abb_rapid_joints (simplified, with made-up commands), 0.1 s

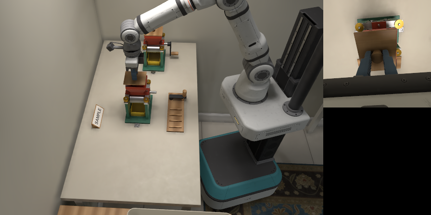R joints 11 23 95 -1 62 7, 584 -116 244, 0 0 -100, -31 -95 0, 22. Torso joints 482. Base. Camera 710 800 1142, -16 -61 -77, -96 26 -1
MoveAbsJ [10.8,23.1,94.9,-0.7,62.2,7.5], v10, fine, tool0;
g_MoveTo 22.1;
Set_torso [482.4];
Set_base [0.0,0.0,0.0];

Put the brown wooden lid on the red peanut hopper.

MoveAbsJ [11.4,23.1,96.0,-1.1,61.1,7.6], v100, fine, tool0;
g_MoveTo 12.3;
Set_base [-0.1,0.0,0.0];
